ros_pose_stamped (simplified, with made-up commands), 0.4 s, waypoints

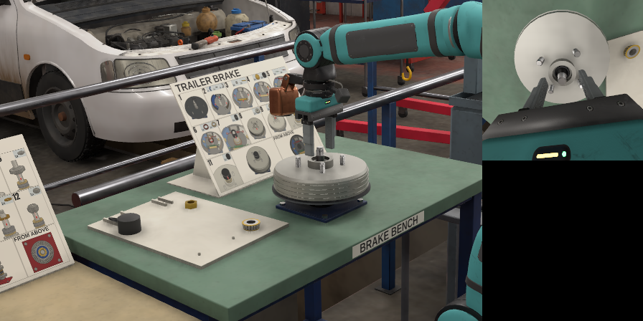R 459 -111 944, 1 0 -100, 24 97 0, 61. Camera -313 1446 1466, 51 -81 -30, -85 -52 -5
pose: {position: {x: 0.4589, y: -0.1108, z: 0.9438}, orientation: {x: 0.123, y: 0.992, z: 0.002, w: 0.003}}
gripper: {position: 0.0606}

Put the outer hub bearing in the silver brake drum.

pose: {position: {x: 0.4871, y: -0.0352, z: 0.9888}, orientation: {x: 0.123, y: 0.992, z: 0.002, w: -0.001}}
gripper: {position: 0.0536}
